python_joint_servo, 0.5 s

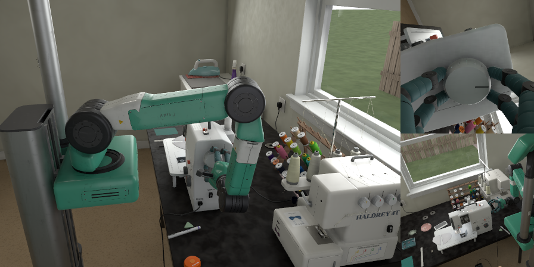R joints 11 74 116 79 88 -172, 427 182 234, 0 100 -1, 30 1 95, 54, tips 19 -35 146, 18 35 146, -18 34 146, -18 -34 146. Torso joints 928. Camera 179 -853 795, 17 90 -40, 98 -19 0
arm.servo_j([0.188, 1.288, 2.016, 1.386, 1.534, -2.993])
arm.gripper.move(0.054)
arm.move_thumb(0.019, -0.035, 0.146)
arm.move_index(0.018, 0.035, 0.146)
arm.move_middle(-0.018, 0.034, 0.146)
arm.move_ring(-0.018, -0.034, 0.146)
torso.move(0.928)

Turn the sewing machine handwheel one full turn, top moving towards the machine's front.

arm.servo_j([0.205, 1.286, 2.015, 1.369, 1.530, -2.985])
arm.gripper.move(0.092)
arm.move_thumb(0.019, -0.054, 0.146)
arm.move_index(0.018, 0.054, 0.146)
arm.move_middle(-0.018, 0.053, 0.146)
arm.move_ring(-0.018, -0.057, 0.146)
